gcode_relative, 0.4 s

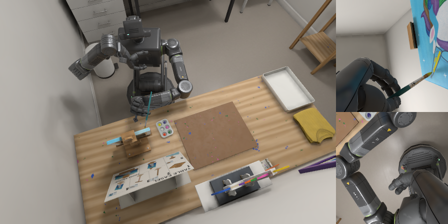R 354 70 357, -48 81 -33, 26 -22 -94, 72, tips 15 3 124, 24 90 126, 6 90 125, -10 41 66, -21 40 59. L 664 98 330, 48 76 45, -33 63 -70, 4, tips 15 -37 124, 24 -57 125, 6 -56 125, -10 -43 56, -22 -42 51. Base. Camera 1044 214 1145, -43 -1 -90, -2 100 -1

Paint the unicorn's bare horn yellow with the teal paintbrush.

T1 G91 G1 X0.0 Y-0.3 Z0.0 A0.0 B0.0 C0.0 S72.7
T2 G91 G1 X-4.4 Y-0.9 Z1.9 A0.0 B0.0 C0.0 S0.0
